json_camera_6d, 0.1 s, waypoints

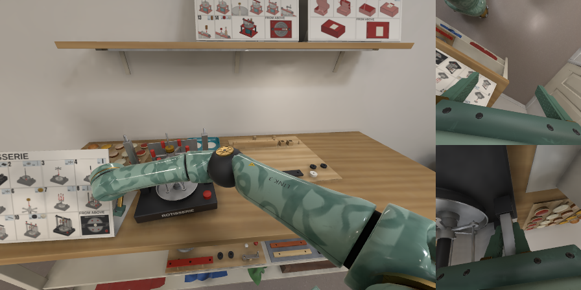R -292 134 561, -14 21 97, -98 10 -16, 20. L -712 148 125, 0 84 55, -91 23 -36, 110. Base. Head -25 34. Camera 1438, 0 -83 -55
{"right": {"position": [-0.292, 0.134, 0.561], "rotation": [0.136, 0.972, -0.190, -0.981, 0.105, -0.163], "gripper": 0.020}, "left": {"position": [-0.712, 0.148, 0.125], "rotation": [0.425, 0.499, -0.755, -0.905, 0.231, -0.357], "gripper": 0.110}, "base": [0.000, 0.000, 0.000], "head": [-0.431, 0.585]}

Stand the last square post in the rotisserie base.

{"right": {"position": [-0.292, 0.133, 0.560], "rotation": [0.137, 0.972, -0.192, -0.981, 0.106, -0.163], "gripper": 0.039}, "left": {"position": [-0.712, 0.148, 0.124], "rotation": [0.418, 0.502, -0.757, -0.908, 0.231, -0.349], "gripper": 0.110}, "base": [0.000, 0.001, 0.000], "head": [-0.445, 0.590]}
